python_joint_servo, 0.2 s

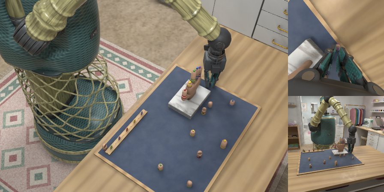R joints 142 -12 15 96 -2 -44 86, 754 10 46, 1 -2 -100, 91 42 0, 13. Torso joints 468. Camera 912 -982 1168, -26 56 -79, 90 43 1
arm.servo_j([2.479, -0.208, 0.263, 1.679, -0.033, -0.769, 1.493])
arm.gripper.move(0.013)
torso.move(0.468)

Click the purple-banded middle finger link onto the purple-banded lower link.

arm.servo_j([2.478, -0.208, 0.262, 1.678, -0.034, -0.770, 1.492])
arm.gripper.move(0.000)
